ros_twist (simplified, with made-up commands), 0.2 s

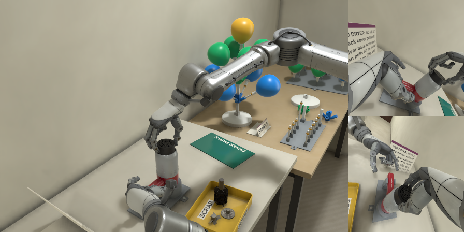R 688 62 196, 0 1 -100, 50 86 1, 49, tips 13 17 134, 26 82 135, 6 83 135, -11 46 60. L 645 187 152, 32 -88 -34, -94 -34 0, 55, tips 11 -2 134, 16 -100 135, 6 -47 80, -11 -44 71. Base. Camera 157 702 735, 54 -70 -46, -80 -59 -4

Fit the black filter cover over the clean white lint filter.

right_twist: {linear: {x: 0.000, y: 0.001, z: 0.018}, angular: {x: 0.00, y: 0.00, z: 0.00}}
right_gripper: {position: 0.035}
right_thumb: {thumb_x: -0.015, thumb_y: -0.155, thumb_z: 0.065}
right_index: {index_x: 0.008, index_y: 0.079, index_z: 0.024}
right_middle: {middle_x: 0.002, middle_y: 0.079, middle_z: 0.029}
right_ring: {ring_x: 0.000, ring_y: 0.000, ring_z: 0.000}
left_twist: {linear: {x: 0.000, y: 0.000, z: 0.000}, angular: {x: 0.00, y: 0.00, z: 0.00}}
left_gripper: {position: 0.060}
left_thumb: {thumb_x: 0.000, thumb_y: 0.018, thumb_z: 0.000}
left_index: {index_x: 0.000, index_y: -0.019, index_z: 0.000}
left_middle: {middle_x: 0.000, middle_y: 0.000, middle_z: 0.000}
left_ring: {ring_x: 0.000, ring_y: 0.000, ring_z: 0.000}
cmd_vel: {linear: {x: 0.000, y: 0.000}, angular: {z: 0.00}}
